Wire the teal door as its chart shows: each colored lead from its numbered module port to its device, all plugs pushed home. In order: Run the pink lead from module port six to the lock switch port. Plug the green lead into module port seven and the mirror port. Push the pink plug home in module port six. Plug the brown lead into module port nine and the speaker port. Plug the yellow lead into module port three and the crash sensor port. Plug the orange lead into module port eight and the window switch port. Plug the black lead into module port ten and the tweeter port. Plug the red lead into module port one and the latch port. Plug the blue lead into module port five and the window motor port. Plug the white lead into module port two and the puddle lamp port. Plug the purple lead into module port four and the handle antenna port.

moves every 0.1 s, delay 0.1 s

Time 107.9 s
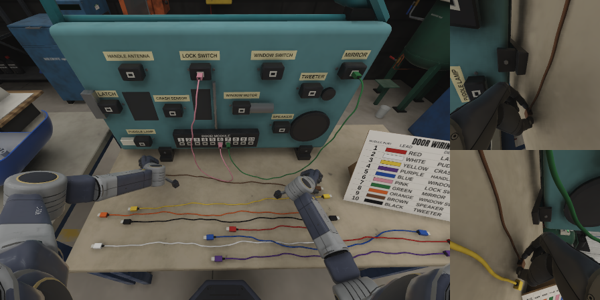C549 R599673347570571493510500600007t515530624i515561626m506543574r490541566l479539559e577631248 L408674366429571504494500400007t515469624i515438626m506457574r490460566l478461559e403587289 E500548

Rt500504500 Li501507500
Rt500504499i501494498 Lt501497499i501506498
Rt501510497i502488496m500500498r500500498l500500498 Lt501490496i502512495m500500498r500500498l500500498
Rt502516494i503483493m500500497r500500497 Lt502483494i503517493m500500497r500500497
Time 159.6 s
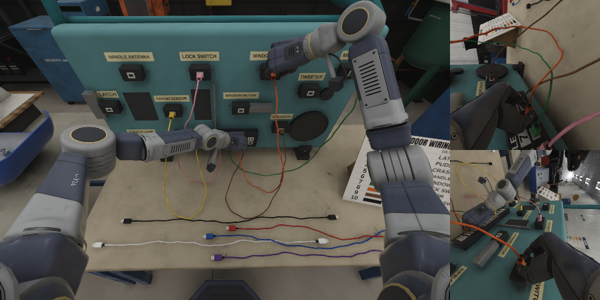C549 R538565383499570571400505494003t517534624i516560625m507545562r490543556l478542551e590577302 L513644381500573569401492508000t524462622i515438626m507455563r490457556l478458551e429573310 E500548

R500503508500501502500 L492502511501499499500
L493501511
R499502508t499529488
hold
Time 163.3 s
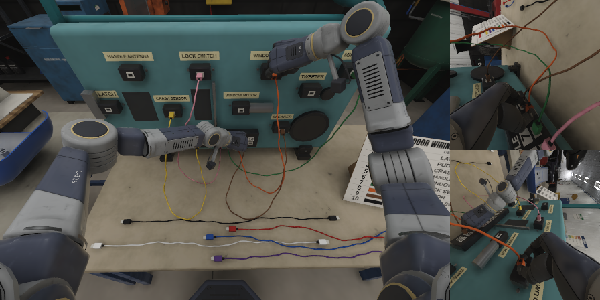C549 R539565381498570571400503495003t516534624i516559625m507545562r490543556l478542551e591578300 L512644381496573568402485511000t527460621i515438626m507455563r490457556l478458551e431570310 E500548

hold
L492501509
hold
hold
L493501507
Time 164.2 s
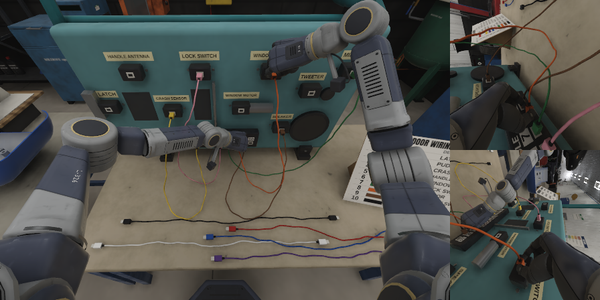C549 R539565381498570571400503494004t517534624i516559625m507545562r490543556l478542551e591578300 L513644380496573568402485510000t527460622i515438626m507455563r490457556l478458551e431569310 E500548

Rt499499500i499501500 L498500500t500500499i500499500
Rt499498500i499502500 Lt500501500i500498500
Rt499497500i500503500 L499500499t500502500i500498500
R499499498t499496500i500503500e503497499 L499498497t499501500
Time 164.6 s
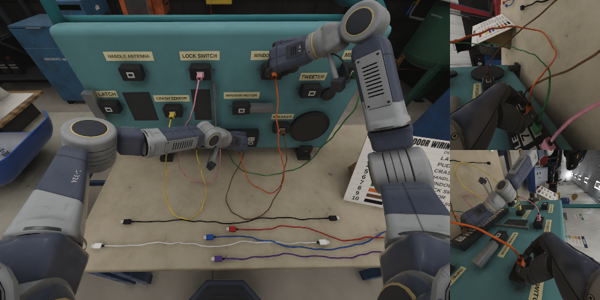C549 R539565381499570571400503495008t517531624i516562626m507545562r490543556l478542551e591578300 L512644380496573568402485510002t527463622i515436626m507455563r490457556l478458551e431569309 E500548

R499496494i499503500 L500495494
R500492489m500500502r500499502l500499501 L500492490500499499500i499499500e501486502
R500491487m500500504r500499504l501498503 L499492487501497497500t500501500i500499500e499481501
R500492490t499500500m500499508l501498505 L499494487502494494500e492496498
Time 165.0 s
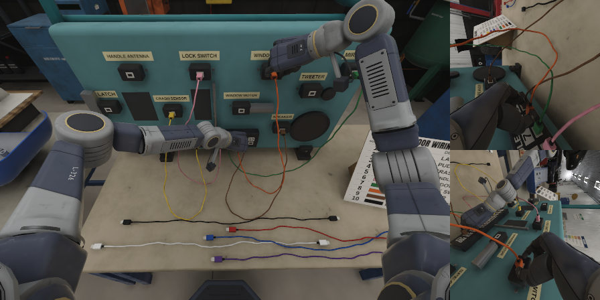C549 R539563377499570571400504495012t516528624i515566626m507545564r490542558l478541552e593577299 L512642377496573569401487508004t527463622i515434626m507455563r490457556l478458551e430563309 E500548

R499496495m500499505r500499506l500499503 L500498489502493491500e482524493
R498498498 L500500493501494491500t496502501m500501504r500501504l501502502
Rm500500502r500499505l500500502 L498499497502495494500t493504502i500501499l501502503
Rr500500502 L499498498502497497500t491505502i500502499m500501508r500502507l501502506
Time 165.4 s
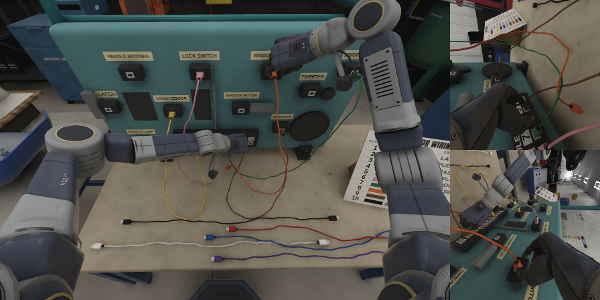C549 R539562376499570571400503495012t515528624i515566626m507544569r490540564l478540556e593576299 L513641374498571570400498499006t523466623i515434626m507456566r490458559l478460553e423574305 E500548

Rm500500502r500500502 Lt493504502m500500505
Rm500500502l500500502 L500499499t496503501m500499504r500499503
Rm500500502 Lt498502500m500500502r500500502l500500502
Rm499500502 Lt499501500m500500502r500500502l500500502
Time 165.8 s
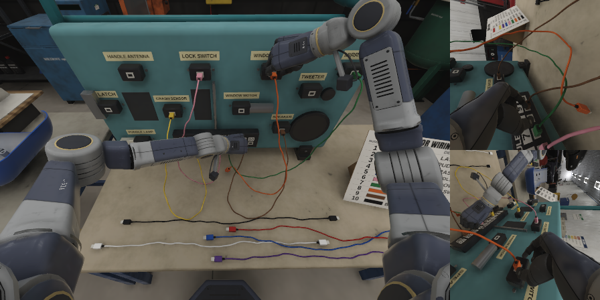C549 R539562376499570571400503495012t515528624i515566626m507543572r490540566l478539558e593576299 L512641374498571571400499498010t516470624i515435625m507456571r490459564l479461558e422576305 E500548

Rm499500502l501500501 Lm500500502r500501502
Lt499500500m500500502
R499499498
hold
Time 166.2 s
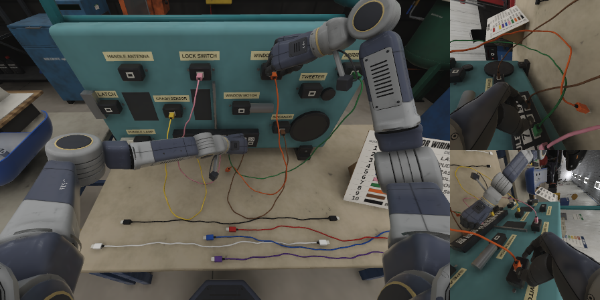C549 R539562376499570571400503495012t515528624i515566626m506543574r490540566l479539559e593576299 L512641374498571571400499498010t515471624i515435625m507456574r490460566l478461559e422576305 E500548

hold
R499499499
L500500499500499499500
L499502503
L498505507
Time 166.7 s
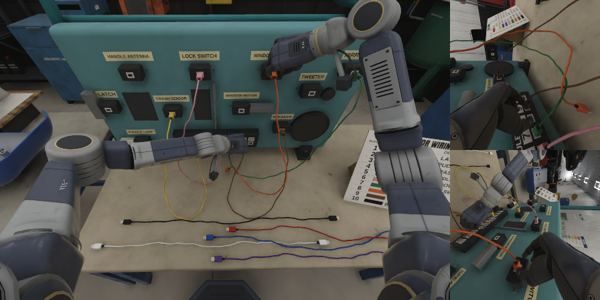C549 R539562376499570571400503495012t515528624i515566626m506543574r490540566l479539559e593576299 L512641374498571571400500497010t515471624i515435625m507456574r490460566l478461559e423576305 E500548

L498506508
L498505508
L498505507500500499500
L498504505t500502501
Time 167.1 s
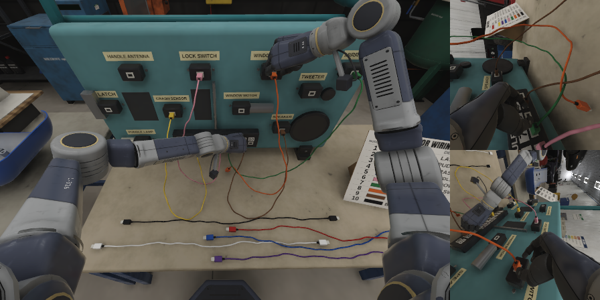C549 R539562376499570571400503495012t515528624i515566626m506543574r490540566l479539559e593576299 L512643378498571571400500498007t515468624i515435625m507456574r490460566l478461559e426574306 E500548

Lt500504501
hold
L498501499t500503501
Lt500498501i500504500
hold
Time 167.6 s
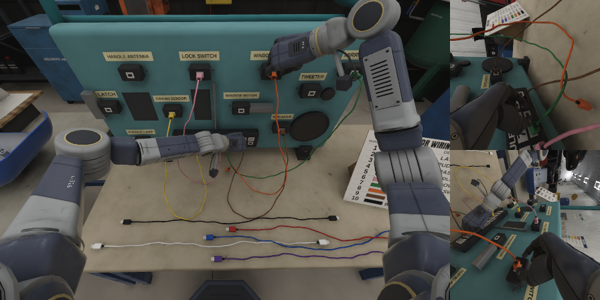C549 R539562376499570571400503495012t515528624i515566626m506543574r490540566l479539559e593576299 L512644380499571571400501497005t515467624i515436625m507456574r490460566l478461559e426574307 E500548

Lt500497500i500505500
Lt501496500i501505500
Lt501496500i501505500
Lt500496500i500505500
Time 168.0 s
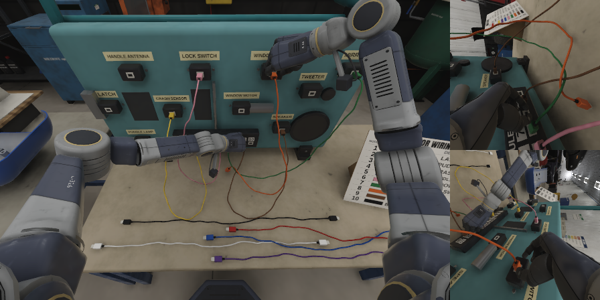C549 R539562376499570571400503495012t515528624i515566626m506543574r490540566l479539559e593576299 L511644380499571571400501497000t515462624i516443625m507456574r490460566l478461559e426574307 E500548

Lt500496500i500505500
Lt500496500i501505500
Lt500497499i500504499
Lt501491497i502510496m500500499r500500499l500500499
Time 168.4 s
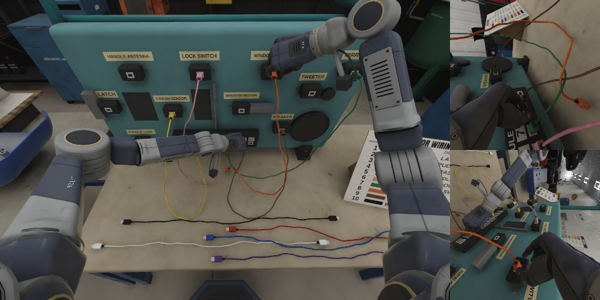C549 R539562376499570571400503495012t515528624i515566626m506543574r490540566l479539559e593576299 L512644380499571571400501497000t515459625i516447626m507456574r490460566l478461559e426574307 E500548

Lt501492497i502508497m500500497r500500497l501500497
Lt500495499i501505499
Lm500500497r500500497l501499497
Lt500496499m500500497r500499497
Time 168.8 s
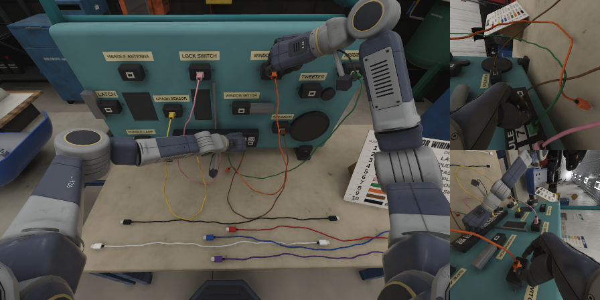C549 R539562376499570571400503495012t515528624i515566626m506543574r490540566l479539559e593576299 L512644379499571571400501497000t515458625i517447626m507456571r490460563l479461556e426574307 E500548

Ll500499499
hold
Lr500500501
L500500497i501504498m500500501r500500501
Li501504499
hold
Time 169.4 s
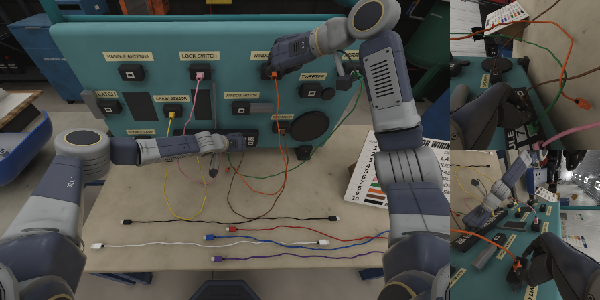C549 R539562376499570571400503495012t515528624i515566626m506543574r490540566l479539559e593576299 L512645379499571571400501498000t515459625i517448626m507456569r490459561l479460555e426574306 E500548

Lm500500499r500500499
hold
Lt500496498
Li500504498
hold
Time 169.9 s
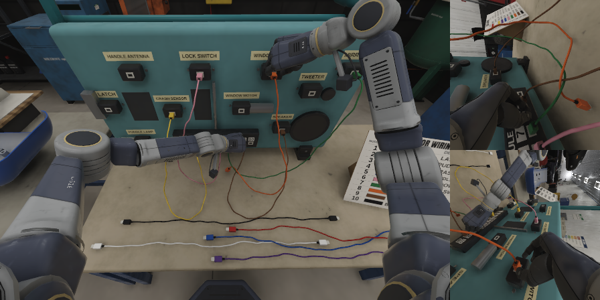C549 R539562376499570571400503495012t515528624i515566626m506543574r490540566l479539559e593576299 L512645379499571571400501497000t515459624i517448626m507456568r490459561l479460555e426574306 E500548

hold
Lt500497499i500499500m500500501r500500501l500500501
Lm500500503r500500502l500501502
Lm500500504r500501503l500501502
Ll501501502
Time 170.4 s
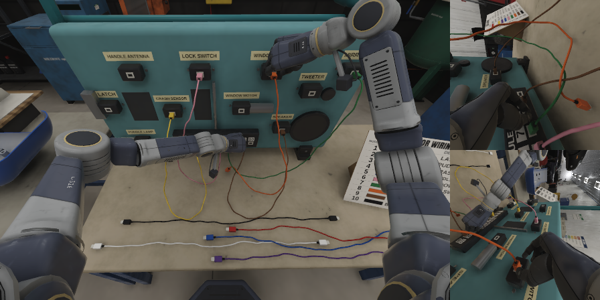C549 R539562376499570571400503495012t515528624i515566626m506543574r490540566l479539559e593576299 L512644379499571571400501497000t514461625i517450625m507456571r490459563l478461557e426574306 E500548

hold
Lr500500501
hold
hold
hold
Li500498500
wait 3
Lt500497498
hold
Lt500496499i500499500
Lt501494498i501501499m500500499r500500499l500499499
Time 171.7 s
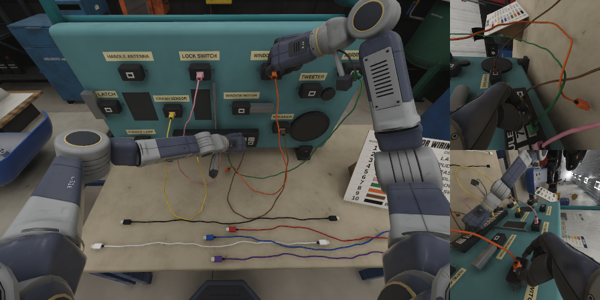C549 R539562376499570571400503495012t515528624i515566626m506543574r490540566l479539559e593576299 L512644379499571571400501497000t514461624i518450625m507456572r490460564l479461558e426574306 E500548

L499498496m500500498r500499498l500499498
L500496493t500495499i500499500
L501494486500499500500t500495499i500500499m500500498r500500498
L504493477500497501500i500499500l500500499
L507494469500493501500t501497498i500498500
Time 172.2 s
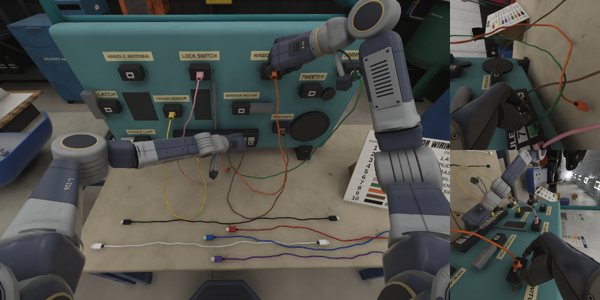C549 R539562376499570571400503495012t515528624i515566626m506543574r490540566l479539559e593576299 L512643375498571570400501496000t514461624i518450625m507456570r490459562l479460556e422580303 E500548

L513497461500488500500t500503499i499492501m500500502r500500501l500500501e503545483
L516501459501484500500t500510500i498485502m499500504r500500502l500501503e515546484
L519506460501481500500t500512500i499482501m499500504e527542486
L520513463501480500500i498486500m500500503r500500502l500501502
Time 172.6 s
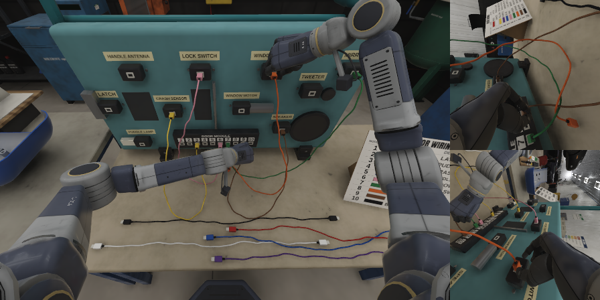C549 R539561376499570571400504495012t515528624i515566626m506543574r490540566l479539559e593576299 L517642359484571569403500477002t514467624i517443627m506456572r490459563l478461558e427599297 E500548

L520521468501481501500t500504500r500500502l500500502
L520526471500481501500i499498499
L520527473500481500500t500499500r500500501
L518523476501484500500i499500500
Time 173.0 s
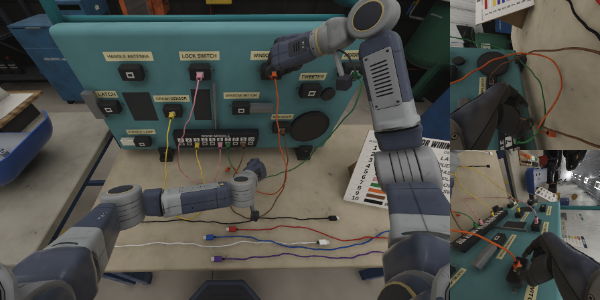C549 R539562376499570571400504495012t515528624i515566626m506543574r490540566l479539559e593576299 L525652346465571561413500450014t514473624i516433626m506456574r490459565l478461560e445611292 E500548

L513517481501488501500
L508511488500493500500t500499501
L503504495500497500500
hold
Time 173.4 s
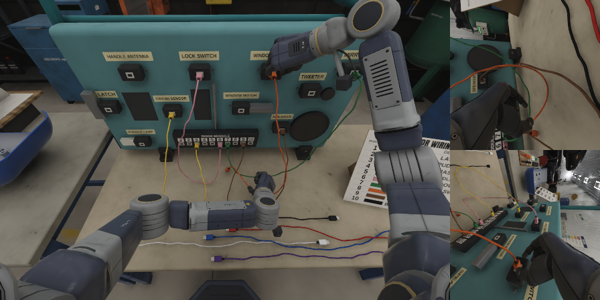C549 R538562376499570571400503495012t515528624i515566626m506543574r490540566l479539559e593576299 L530659339455571555422500437012t514472624i515433626m506456574r490460566l478461560e455613290 E500548

Lt501499500
hold
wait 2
L499499500
hold
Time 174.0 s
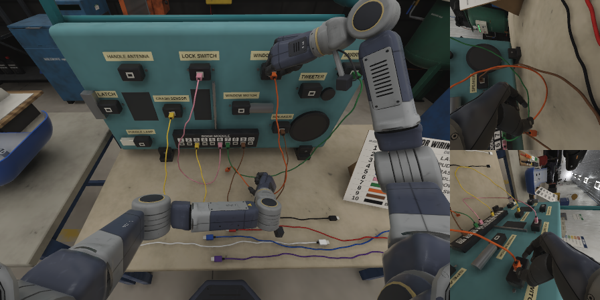C549 R539562376499570571400503495012t515528624i515566626m506543574r490540566l479539559e593576299 L530659339455570555423500437012t515471625i515433626m506456574r490460566l478461560e455612290 E500548

hold
hold
L497504503
L494509506e496499502
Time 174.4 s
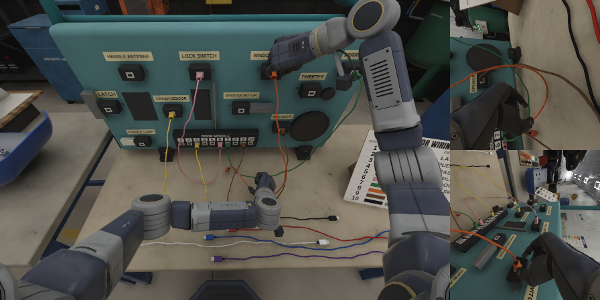C549 R539562376499570571400503495012t515528624i515566626m506543574r490540566l479539559e593576299 L530659340455570555423500437012t515471625i515433626m506456574r490460566l478461560e455612290 E500548

L491513509500500499500
L489515511
L490515510
L492511508
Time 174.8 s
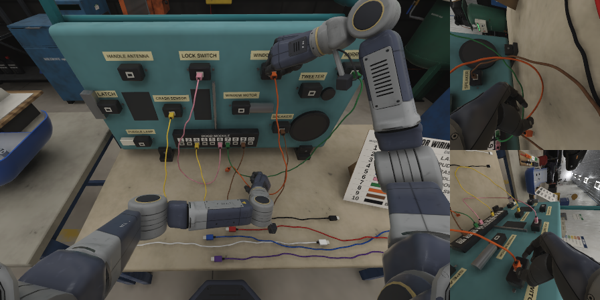C549 R539561376499570571400503495012t515528624i515566626m506543574r490540566l479539559e593576299 L526666344455571555423500437012t515471625i515433626m506456574r490460566l478461560e452613289 E500548

L494507505
L496505503
hold
hold
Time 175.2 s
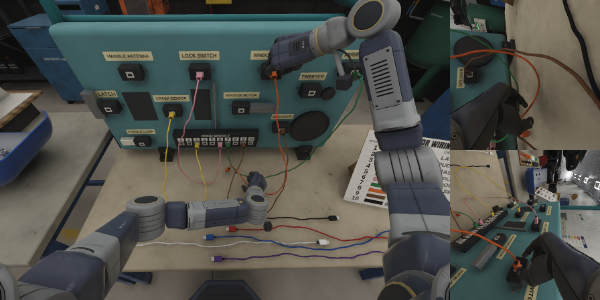C549 R539561376499570571400503495012t515528624i515566626m506543574r490540566l479539559e593576299 L524668346455571555423500437012t515471625i515433626m506456574r490460566l478461560e451613289 E500548

L499499499t500496500i501505500
Lt500495500i501506500
Lt500495500i501506500
Lt500495500i500506500
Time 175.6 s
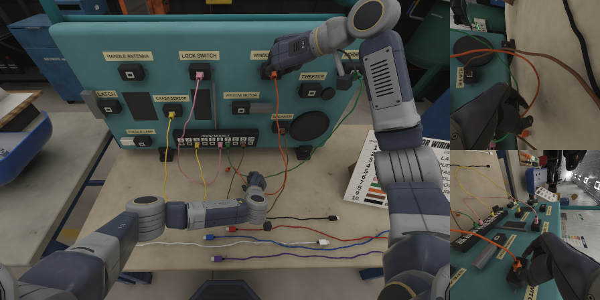C549 R539561376499570571400503495012t515528624i515566626m506543574r490540566l479539559e593576299 L524668346455571555423500437004t515467625i516438626m506456574r490460566l478461560e451613289 E500548

Lt500495500i500506500
Lt500495500i501507500
Lt500495500i501506499
Lt500495500i501505499
